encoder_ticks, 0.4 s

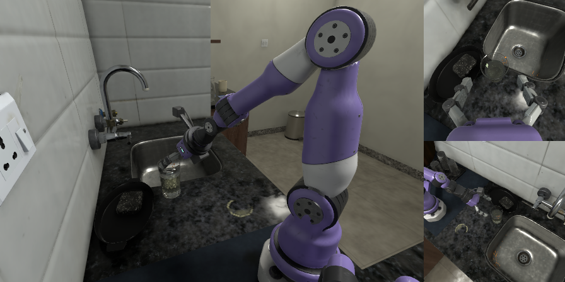R joints 18 -1 136 0 -1 0, 347 -111 138, 68 -22 -70, -31 -95 0, 82. Camera 39 317 442, 38 -82 -43, -91 -42 0
2250,2036,3595,2047,2039,2050,82

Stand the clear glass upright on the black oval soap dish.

2251,2132,3572,2046,1966,2049,82
